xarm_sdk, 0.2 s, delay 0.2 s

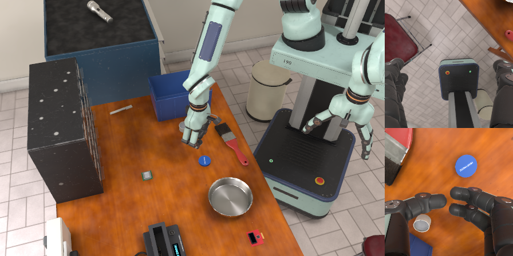R 640 -348 61, 1 1 -100, 100 -5 1, 4, tips 0 -15 159, 15 11 160, -15 11 160. L 575 94 255, 0 0 -100, 0 -100 0, 152, tips 0 92 177, 15 -91 178, -15 -91 178. Camera 1392 41 1084, -58 -32 -75, -48 88 0
right.set_servo_cartesian([639.7, -347.9, 61.4, 179.6, -0.4, 87.1])
right.set_gripper_position(20)
right.move_thumb(0.0, -15.1, 159.1)
right.move_index(15.2, 10.9, 160.3)
right.move_middle(-15.2, 11.1, 160.3)
left.set_servo_cartesian([574.7, 93.9, 254.9, -180.0, 0.0, 0.0])
left.set_gripper_position(850)
left.move_thumb(0.0, 92.1, 176.5)
left.move_index(15.2, -90.6, 178.0)
left.move_middle(-15.2, -90.6, 178.0)

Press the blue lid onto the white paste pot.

right.set_servo_cartesian([667.3, -308.0, 51.8, 179.9, 0.0, 96.8])
right.set_gripper_position(225)
right.move_thumb(0.0, -34.1, 160.2)
right.move_index(15.2, 32.0, 160.3)
right.move_middle(-15.2, 32.0, 160.3)
left.set_servo_cartesian([574.8, 93.9, 254.8, -180.0, 0.0, 0.0])
